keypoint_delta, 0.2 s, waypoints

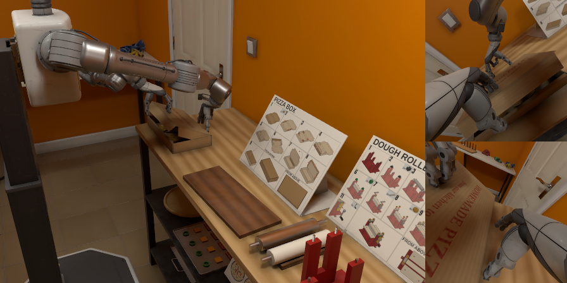R -41 769 1734, -19 98 -9, -23 4 97, 99, tips 9 -7 134, 26 108 136, 7 109 135, -10 44 71. L -240 687 1696, 5 100 2, -92 5 -38, 76, tips 11 -5 134, 25 -97 136, 6 -97 135, -11 -98 131. Base. Camera 810, 0 44 90, 100 0 0

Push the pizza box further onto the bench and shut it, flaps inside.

R499499499499501504501501495t500500500i500499500m501500500r500500500 L500500500504500501495501498t500500500i500500500m500502500r500500500 B500500500
